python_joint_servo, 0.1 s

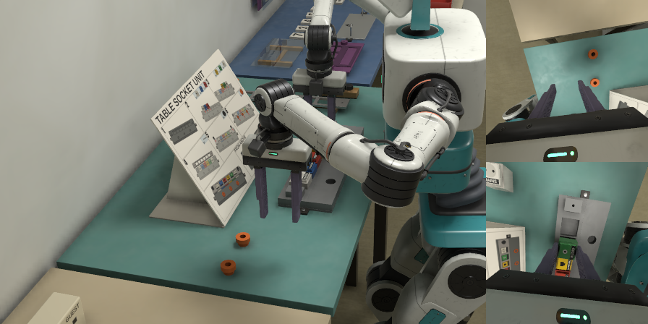R joints 112 43 -108 135 -81 76 9, 301 -144 64, 0 0 -100, -99 17 0, 44. L joints 116 76 -103 124 -78 97 -52, 350 330 123, 0 0 -100, 99 -17 0, 57. Torso joints 330. Base. Camera 171 1582 965, 17 -85 -49, -99 -16 -7
right.servo_j([1.955, 0.742, -1.889, 2.360, -1.408, 1.335, 0.151])
right.gripper.move(0.044)
left.servo_j([2.029, 1.328, -1.799, 2.163, -1.359, 1.689, -0.905])
left.gripper.move(0.057)
torso.move(0.330)
base.move(0.000, 0.000, 0.000)

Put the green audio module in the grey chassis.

right.servo_j([1.954, 0.742, -1.889, 2.359, -1.408, 1.335, 0.151])
right.gripper.move(0.034)
